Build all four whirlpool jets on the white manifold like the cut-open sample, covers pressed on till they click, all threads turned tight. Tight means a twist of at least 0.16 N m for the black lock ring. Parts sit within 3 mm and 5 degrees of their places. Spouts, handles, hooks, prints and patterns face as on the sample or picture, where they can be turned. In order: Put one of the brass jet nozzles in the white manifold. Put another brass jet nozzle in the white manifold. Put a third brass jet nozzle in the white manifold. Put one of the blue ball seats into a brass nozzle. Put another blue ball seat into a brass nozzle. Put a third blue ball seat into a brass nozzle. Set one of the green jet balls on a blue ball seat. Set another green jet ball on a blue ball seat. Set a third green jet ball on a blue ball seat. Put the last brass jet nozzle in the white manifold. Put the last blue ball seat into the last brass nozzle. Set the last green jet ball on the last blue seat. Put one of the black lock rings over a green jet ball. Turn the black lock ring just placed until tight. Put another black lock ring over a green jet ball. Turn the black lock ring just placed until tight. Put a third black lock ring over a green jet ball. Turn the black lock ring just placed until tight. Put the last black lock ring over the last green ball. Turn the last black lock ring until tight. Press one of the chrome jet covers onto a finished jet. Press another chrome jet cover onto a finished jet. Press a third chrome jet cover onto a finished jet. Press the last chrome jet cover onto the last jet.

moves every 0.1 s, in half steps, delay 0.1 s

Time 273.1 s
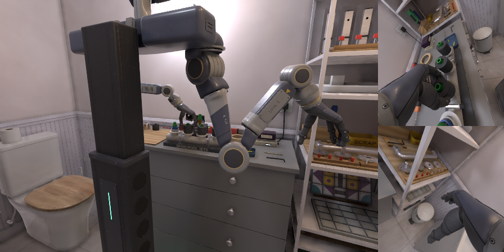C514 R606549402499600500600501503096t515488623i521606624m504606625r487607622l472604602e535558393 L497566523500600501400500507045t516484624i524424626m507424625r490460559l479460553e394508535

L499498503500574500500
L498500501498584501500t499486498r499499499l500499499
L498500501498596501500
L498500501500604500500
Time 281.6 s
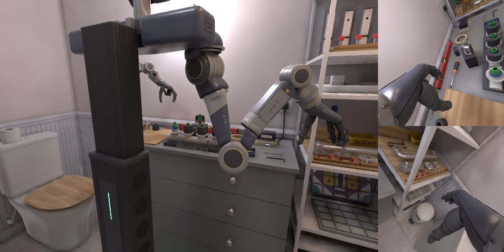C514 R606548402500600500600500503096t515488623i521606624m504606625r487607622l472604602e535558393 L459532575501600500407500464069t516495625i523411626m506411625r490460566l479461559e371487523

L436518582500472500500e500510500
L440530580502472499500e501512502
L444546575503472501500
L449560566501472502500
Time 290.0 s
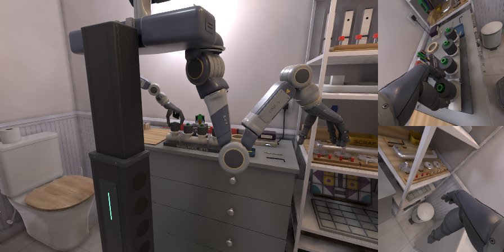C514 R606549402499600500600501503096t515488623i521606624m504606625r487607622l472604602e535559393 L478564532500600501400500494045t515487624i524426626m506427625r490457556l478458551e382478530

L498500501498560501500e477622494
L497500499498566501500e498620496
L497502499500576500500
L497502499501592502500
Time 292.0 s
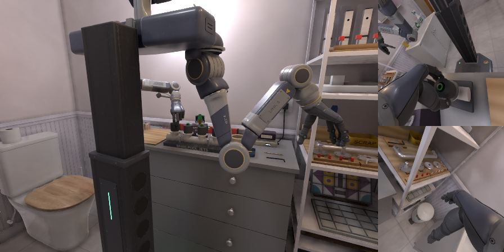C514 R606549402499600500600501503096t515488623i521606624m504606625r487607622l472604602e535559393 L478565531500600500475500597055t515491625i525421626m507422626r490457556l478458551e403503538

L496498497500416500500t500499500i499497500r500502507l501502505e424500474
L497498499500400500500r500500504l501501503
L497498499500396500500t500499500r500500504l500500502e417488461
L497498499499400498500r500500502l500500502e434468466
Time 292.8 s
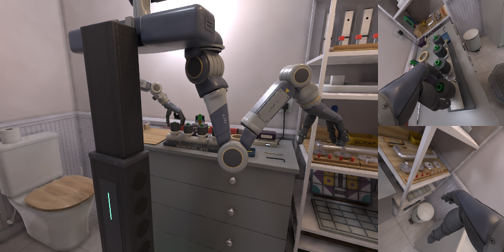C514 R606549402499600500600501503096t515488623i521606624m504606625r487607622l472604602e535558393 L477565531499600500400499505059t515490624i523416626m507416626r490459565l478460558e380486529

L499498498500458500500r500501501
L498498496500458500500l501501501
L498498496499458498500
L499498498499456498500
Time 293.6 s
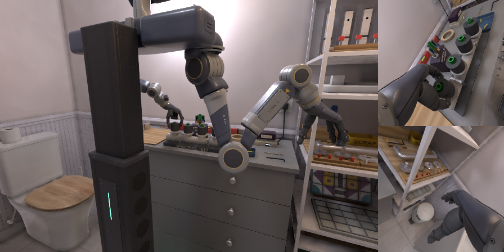C514 R606549402500600500600500503096t515488623i521606624m504606625r487607622l472604602e535559393 L477565531500600499417499444059t515490624i523416626m507416626r490460566l479461559e380490530

L500496500502394499500
L500498500500394500500e610574532
L497500499501410502500
L497500499501432502500
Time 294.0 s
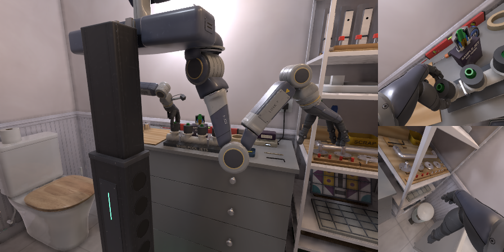C514 R606549402500600500600500503096t515488623i521606624m504606625r487607622l472604602e535559393 L477564531501600500487500401059t515490624i523416626m507416626r490460566l479461559e401512536

L496502497501462502500
hold
hold
L497500499498500501500
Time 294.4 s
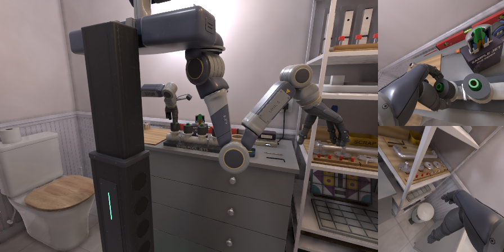C514 R606549402500600500600500503096t515488623i521606624m504606625r487607622l472604602e535559393 L477565531500600501504501400059t515490624i523416626m507416626r490460566l479461559e407516536

hold
hold
hold
Le498520492
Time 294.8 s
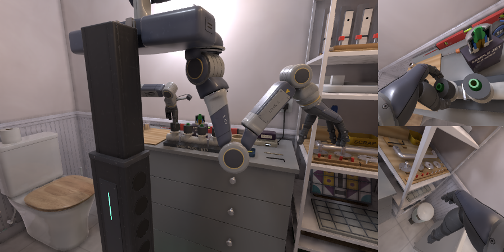C514 R606549402499600500600501503096t515488623i521606624m504606625r487607622l472604602e535559393 L477565531500600500504500400059t515490624i523416626m507416626r490460566l479461559e407516536

Le495550478
Le494566467
Le497566463
Le501562462
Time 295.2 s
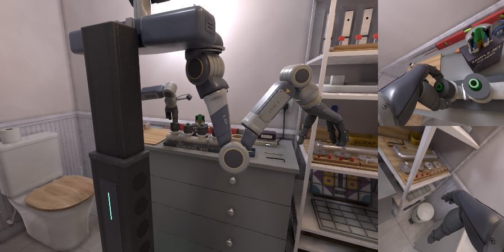C514 R606549402500600500600500503096t515488623i521606624m504606625r487607622l472604602e535558393 L477565531500600499504499400059t515490624i523416626m507416626r490460566l479461559e406529529

Le502560461
Le506556459
Lt500495500i500503500m500505500e506546463
L497498499502504499500
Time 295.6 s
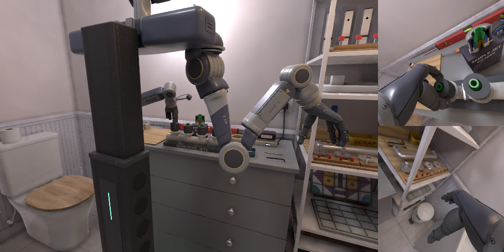C514 R606549402499600500600501503096t515488623i521606624m504606625r487607622l472604602e535559393 L477565531500600499504499400057t515489625i523417626m507417626r490460566l479461559e407541521

L497498499502506499500m500505500
Lt500501500i500504500m500506500
L498500501500502500500i500505500m500506500
L500500500500508500500i500505500m500506500
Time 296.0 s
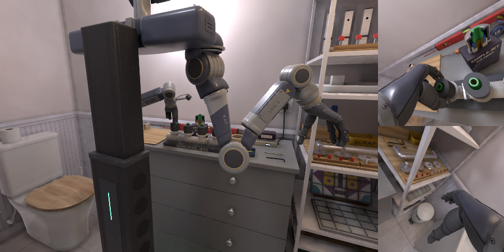C514 R606549402500600500600500503096t515488623i521606624m504606625r487607622l472604602e535559393 L477565531500600500501500400050t515488625i523422626m506424626r490460566l479461559e406541520

L499500498500522500500i500506500m500500499
L498500496500544500500i500507499
L498498496500568500500t500498500i500503499m500502499
L498498496500588500500t500493500i500505499m500505500r500500499l500500499e398454489
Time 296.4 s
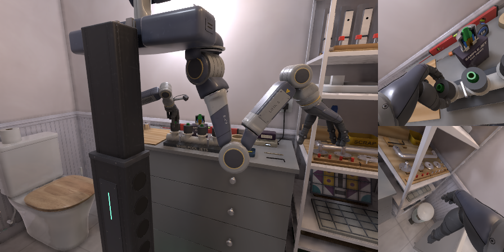C514 R606549402499600500600501503096t515488623i521606624m504606625r487607622l472604602e535559393 L477565532499600500468500405048t515488625i524425626m506425625r490460566l479461559e395537520

L496500497500600500500t500487499i500507499m500508499r500500497l500500497
L496500496499602498500t500485498i499509498m500508498l501500497
L496500496497600499500i499510498r500500497
L496500497499592498500m500509497r500500497l501499498
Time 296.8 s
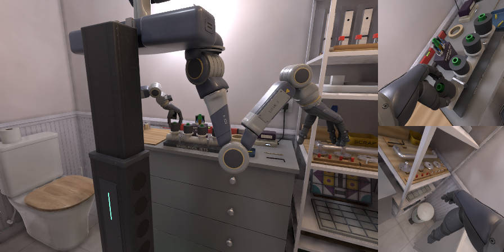C514 R606549402499600500600500503096t515488623i521606624m504606625r487607622l472604602e535559393 L477565531499600500412499453045t516485624i524425626m506425625r490460563l479461556e376522518

L495500498499584498500t500488498l500500498
L496500500500582500500r500500497l500500498e505468520
L496498500500580500500r500500497l500500498
L496498500500580500500
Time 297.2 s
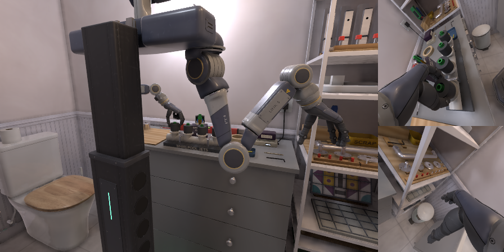C514 R606549402499600500600501503096t515488623i521606624m504606625r487607622l472604602e535558393 L478565531500600500401500514045t516485624i524425625m507426625r490460559l479460554e376514522

L496500500500590500500r500499498l500499498
L494500501498602501500
L494500501498608501500
L495500503500608500500r499499499l500499499e592476550
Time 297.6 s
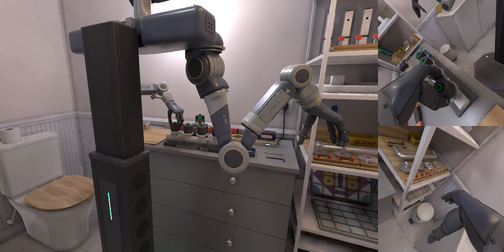C514 R606549402499600500600501503096t515488623i521606624m504606625r487607622l472604602e535558393 L478565531500600500429500570045t516485624i524425625m507425625r490459558l479460552e386515528

L495498503501592502500e584464542
L495498503501570502500e569470530
L495498503501542502500r500499499
L496498504501516502500
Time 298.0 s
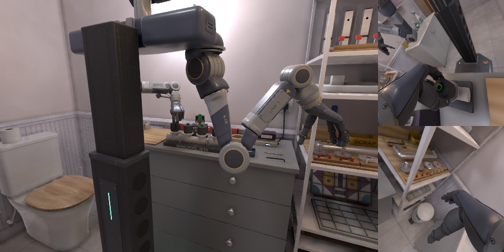C514 R607549402499600500600501503096t515488623i521606624m504606625r487607622l472604602e535559393 L478565531500600500485500599045t516485624i524425625m507425625r490459557l478459551e404509537

hold
hold
L496498504500496500500t500493499i499506499m500506499r500499500
L496498504500494500500t500499500i500501500m500501500r500499500
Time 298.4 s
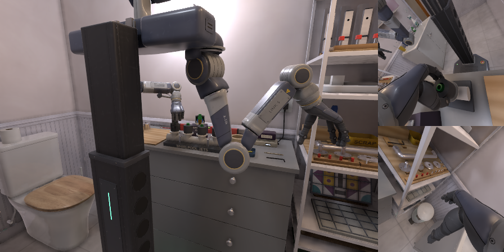C514 R606549402500600500600500503096t515488623i521606624m504606625r487607622l472604602e535559393 L478565531500600500486500599045t516485624i524425625m507425625r490458556l478459551e405509538

Lt500501500i500499500m500499500r500501500
L497500504501498502500t501503500i500498500m500498500r500501500
L496500502501494502500t501504500i500497500m500498500
L498498501501484502500t500506500i500494500m500494500r500500501l500501501
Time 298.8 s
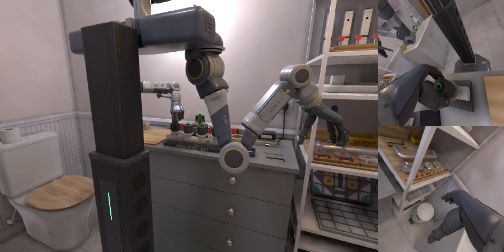C514 R606549402500600500600500503096t515488623i521606624m504606625r487607622l472604602e535559393 L477565531500600500483500599050t516487624i525421626m507422626r490458556l478459551e404509537

L497498499500462500500t499502500i499494499m500494499r500502503l501502503e466502490
L496500497500440500500i499497499r500501506l501502505
L496500497500418500500i499500500m500499500
L497498499502402499500r500500503e413516457
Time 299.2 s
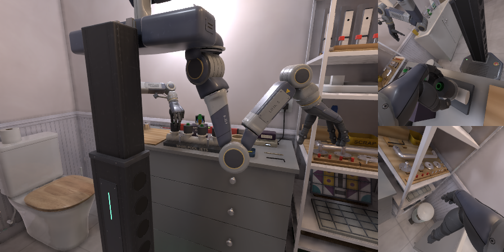C514 R606549402499600500600501503096t515488623i521606624m504606625r487607622l472604602e535559393 L477565531499600500442500581059t515490624i524416625m507416625r490460562l479461556e392512533

L497498499502396499500r500500502l500500502e417502455
L498498496500398500500r500500502
L499498498499406498500r500500502l500500502e445486467
L499498498499416498500r500500502l500500502e464496473
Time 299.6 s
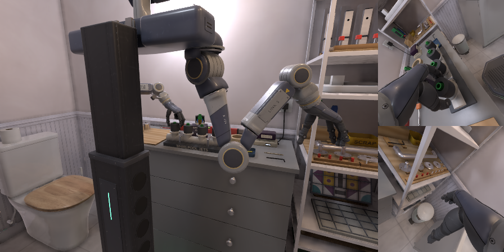C514 R606549402500600500600500503096t515488623i521606624m504606625r487607622l472604602e535559393 L477565532499600500402499518059t515490624i523417625m507416625r490460564l479461558e377511524

L501498497500420500500r500500502
L501500497500420500500e495528485
L499500498499420498500
L500498500500416500500
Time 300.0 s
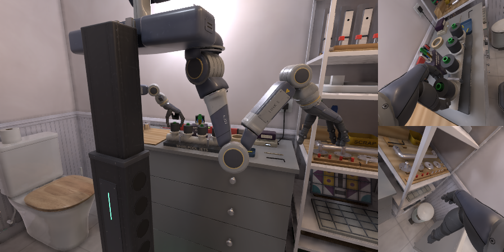C514 R606549402499600500600501503096t515488623i521606624m504606625r487607622l472604602e535559393 L477565531500600499409499459059t515490624i523417625m507416625r490460566l478461559e375517520

L498498501500406500500
L499498503502396499500
L501500502501392502500e610568523
L500500500501402502500
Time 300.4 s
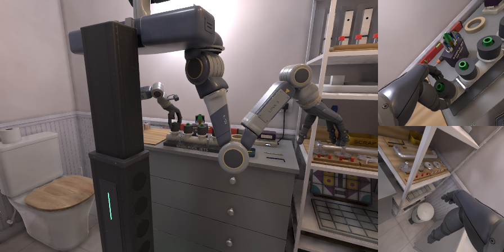C514 R606549402500600500600500503096t515488623i521606624m504606625r487607622l472604602e535558393 L477565531501600499462500407059t515490624i523417625m507416625r490460566l478461559e392533521

L497500499501420502500
L496502497499446503500
L496502497499476503500
L495500498501494502500
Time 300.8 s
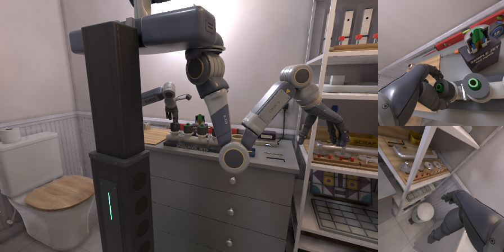C514 R607549402499600500600501503096t515488623i521606624m504606625r487607622l472604602e535559393 L478565531501600500503500400059t515490624i523417625m507416625r490460566l478461559e406539522

hold
L497500499
Lt500494500i500505500m500505500
L499500498500504500500
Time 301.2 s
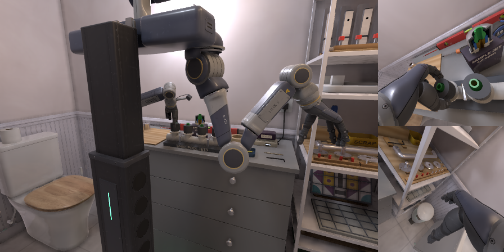C514 R606549402500600500600500503096t515488623i521606624m504606625r487607622l472604602e535559393 L477565531500600500504500400056t515489624i523418625m507417625r490460566l478461559e406539522

L499500498500506500500i500505500m500505500
Lt500501500i500505500m500505500
L498498501500504500500i500505500m500505500
L498498501500508500500i500502500m500501500
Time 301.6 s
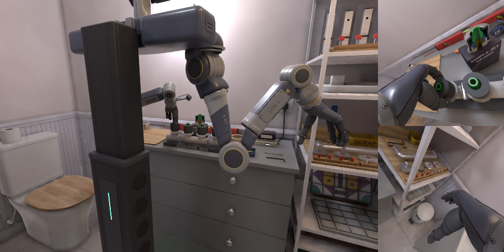C514 R606549402499600500600501503096t515488623i521606624m504606625r487607622l472604602e535559393 L477565531500600500501500400049t515487624i523423626m507423626r490460566l478461559e406539522

L497500499500522500500t500493500m500501500r500500499e473484505
L496500497500546500500t500487499i500503500m500503499r500500497l501499498
L496498497500570500500t500483498i500505499m499506498
L496498500500592500500t500485498i500506499r500500497l501500497e395446488
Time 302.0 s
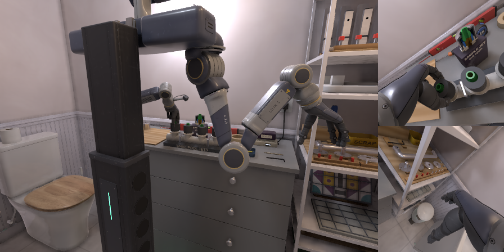C514 R606549402499600500600501503096t515488623i521606624m504606625r487607622l472604602e535558393 L478565531500600500467500405046t516485624i524424626m506424625r490460564l479460558e394534522

L496500500500602500500t500484498i499508499m500509498r500500497l500500498
L496500500499602498500i499508499m500508498r500500497l500500498
L496500500499598498500t498485498r500500497l500500498e436414499
L496500500499588498500r500500497l500499498
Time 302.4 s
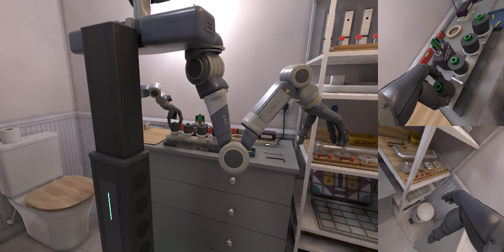C514 R606549402500600500600500503096t515488623i521606624m504606625r487607622l472604602e535559393 L477565531499600500415499447045t517484625i524424626m506424625r490460561l479460555e378522520

L496500502499580498500
L496500502500576500500m500509498r500499498l500499498e506452521
L497500504502576499500
L497498504501576497500
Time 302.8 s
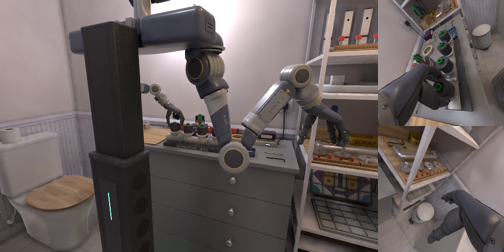C514 R606549402499600500600500503096t515488623i521606624m504606625r487607622l472604602e535558393 L477565531499600500401499512045t516484625i524424626m506424625r490459558l478459553e376507525

L497500504499586498500r499499499l500499498
L497500504500598500500
L499500503500606500500
L499500503500608500500r500499499e598492547
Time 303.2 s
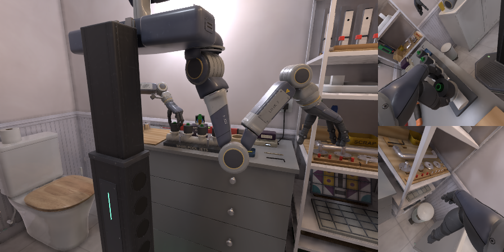C514 R606549402500600500600500503096t515488623i521606624m504606625r487607622l472604602e535559393 L477565531500600500433500574045t516484625i524424626m506423626r490458557l478458551e389511532

L498500501500596500500
L498500501500576500500
L498500501500548500500
L498500501500520500500e524490508
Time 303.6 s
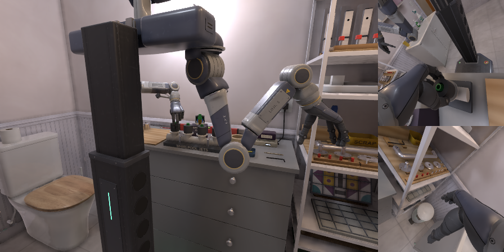C514 R606549402499600500600501503096t515488623i521606624m504606625r487607622l472604602e535559393 L477565531500600500481500598045t516484625i524424626m506423626r490458556l478458551e402509537

hold
hold
Lt498487498m500509498r500499500
L501498502500498500500t499494499i500504499m500504499
L501498502500496500500t501500500i500499500m500499500r500501500
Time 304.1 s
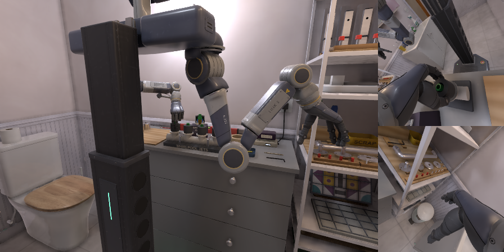C514 R606549402500600500600500503096t515488623i521606624m504606625r487607622l472604602e535558393 L477565531500600500486500599045t515484625i524424626m506423626r490457556l478458551e405508538

Lt500502500i500498500m500499500r500501500
L500500500500496500500t500503500i500498500m500498500
L499500498500492500500t500504500i500497500m500497500
L497498499500486500500t500505500i499495500m500495500r500501502l500501502
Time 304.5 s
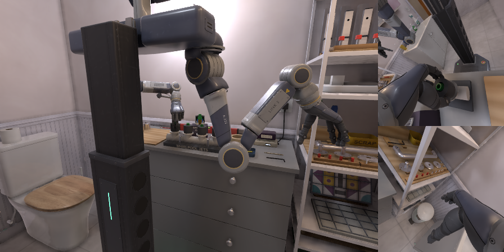C514 R606549402500600500600500503096t515488623i521606624m504606625r487607622l472604602e535558393 L477565531500600500482500598051t516486625i524421626m507420626r490458556l478458551e404508538

L497498499500464500500r500501504l500501503
L498500496500440500500t499502500i500498500m500498500l501502506e445512481
L496500497500418500500r500501506l500501504
L496500500502402499500l500500502e412508459
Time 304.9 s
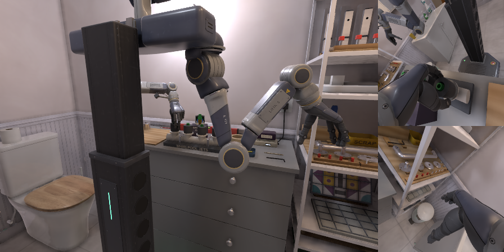C514 R606549402499600500600501503096t515488623i521606624m504606625r487607622l472604602e535559393 L478565531500600500457500590059t516490625i523416626m507416626r490459560l478460554e397510535

L497498499502396499500r500500504l500500502
L499498498500398500500t500499500r500500502e428490460
L499498498499408498500r500500502
L499498498499418498500l501500501e463488476
